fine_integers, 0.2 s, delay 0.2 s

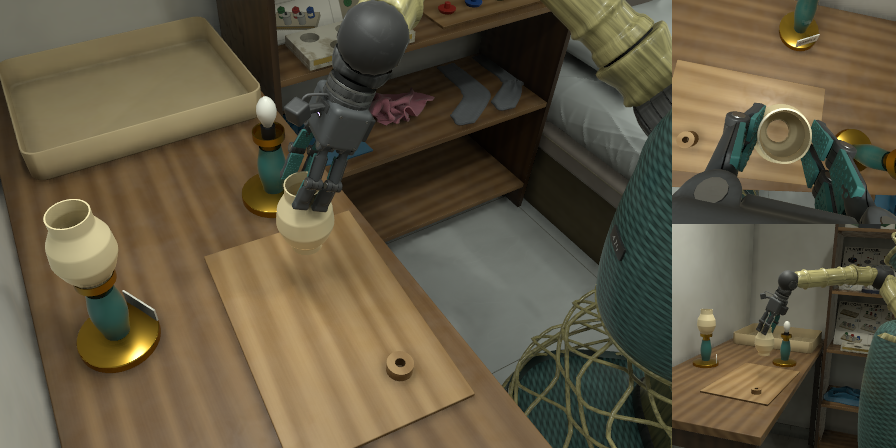R 700 68 1023, 37 15 -92, 38 -92 0, 54. Base. Camera 611 720 1597, 5 -71 -70, -100 -7 0
70049,6781,102324,-29478,-5835,-6142,5435,0,0,0

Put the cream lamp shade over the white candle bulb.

72422,918,109559,-29893,-4412,-6193,4848,-13,1,1
